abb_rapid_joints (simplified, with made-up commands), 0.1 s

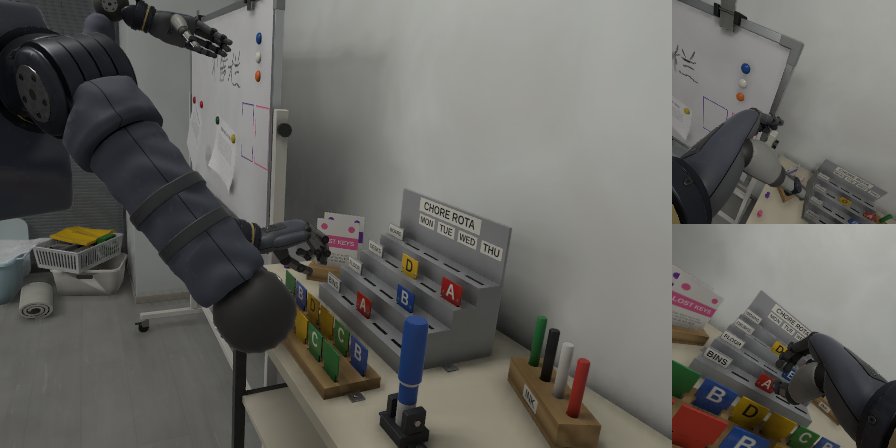R joints 13 45 -53 125 -42 -91 87, 487 -274 138, 57 -33 -75, 65 -38 66, 18, tips 15 30 124, 24 63 125, 6 63 125, -10 40 66, -21 39 60. L joints 62 23 -12 111 52 -87 72, 580 111 539, 25 -83 -49, -97 -20 -15, 96, tips 15 12 123, 21 -106 124, 4 -106 125, -13 -107 122, -28 -104 102. Torso joints 749. Base. Camera -267 -816 468, 81 53 -26, 56 -82 7
T_ROB_R: MoveAbsJ [13.1,45.1,-53.0,125.1,-41.9,-91.1,87.0], v10, fine, tool0;
T_ROB_R: g_MoveTo 17.6;
T_ROB_R: Set_thumb [15.0,30.4,124.2];
T_ROB_R: Set_index [23.6,63.2,125.3];
T_ROB_R: Set_middle [6.4,62.8,125.0];
T_ROB_R: Set_ring [-10.0,40.4,66.1];
T_ROB_R: Set_little [-21.3,39.1,59.7];
T_ROB_L: MoveAbsJ [61.5,23.4,-11.7,111.3,52.4,-86.7,72.4], v10, fine, tool0;
T_ROB_L: g_MoveTo 96.0;
T_ROB_L: Set_thumb [15.0,12.0,123.1];
T_ROB_L: Set_index [21.1,-105.6,124.2];
T_ROB_L: Set_middle [4.0,-106.2,125.3];
T_ROB_L: Set_ring [-12.6,-106.9,121.5];
T_ROB_L: Set_little [-28.1,-104.4,102.2];
Set_torso [748.9];
Set_base [0.0,0.0,0.0];

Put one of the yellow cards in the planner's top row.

T_ROB_R: MoveAbsJ [13.4,45.1,-49.7,124.8,-30.8,-90.0,84.9], v150, fine, tool0;
T_ROB_R: g_MoveTo 17.3;
T_ROB_R: Set_thumb [15.2,30.8,124.3];
T_ROB_R: Set_index [23.7,63.5,125.3];
T_ROB_R: Set_ring [-10.3,40.5,66.4];
T_ROB_R: Set_little [-20.6,39.1,59.8];
